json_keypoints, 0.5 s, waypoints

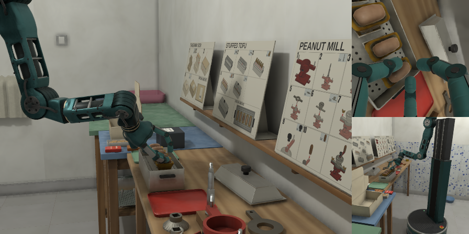R 395 -309 911, 67 -33 -66, -9 -92 37, 26, tips 0 -23 153, 17 10 152, -19 11 153. Base. Camera -483 -1101 1259, 75 64 -19, 65 -76 0
{"arm": {"points": [314.3, -269.6, 990.6, 396.8, -288.1, 902.4, 392.9, -330.5, 919.6], "thumb": [0.0, -22.6, 152.7], "index": [16.9, 9.7, 152.0], "middle": [-18.9, 10.9, 152.6]}, "base": [0.0, 0.0, 0.000]}

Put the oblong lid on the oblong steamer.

{"arm": {"points": [313.9, -270.4, 1014.6, 396.8, -285.7, 925.5, 392.9, -332.9, 944.5], "thumb": [0.0, -24.0, 152.7], "index": [20.5, 11.9, 152.0], "middle": [-19.3, 11.0, 152.6]}, "base": [0.0, 0.0, 0.001]}
